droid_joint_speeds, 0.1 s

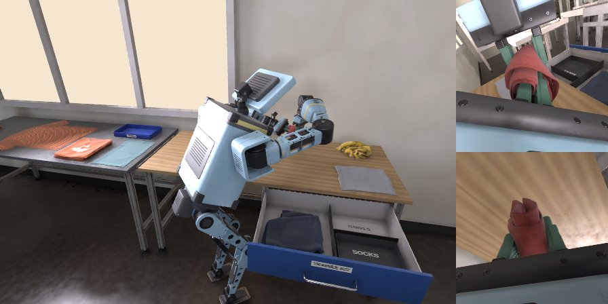R joints 128 11 -82 81 103 -96 141, 505 13 424, -5 11 -99, -93 -36 0, 36. L joints 108 55 -90 124 -153 0 -156, 492 38 439, 36 -93 -5, -81 -28 -51, 4. Torso joints 394. Base. Camera -472 -1144 1031, 36 82 -44, 91 -42 -3

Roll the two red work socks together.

[-0.02, 0.02, 0.00, 0.04, -0.01, 0.01, 0.01, 0.68, 0.00, 0.00, 0.00, 0.00, 0.00, 0.00, 0.00, 1.00, 0.000, 0.000, 0.000, 0.00]
